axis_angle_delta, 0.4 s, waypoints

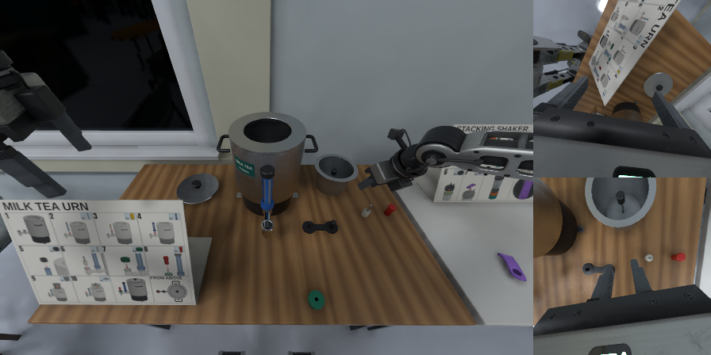R 479 -297 197, 39 11 -91, 26 -97 -1, 30. L 343 331 389, 0 -1 -100, 94 35 0, 110. Base. Head 0 45. Camera 121 0 582, 71 1 -71, 1 -100 0

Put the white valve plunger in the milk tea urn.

right position: 1.6 -5.9 -6.8; rotation: 0.12 -0.21 0.97 28.5
left position: 0.0 0.0 0.0
head: -0.1 -0.1
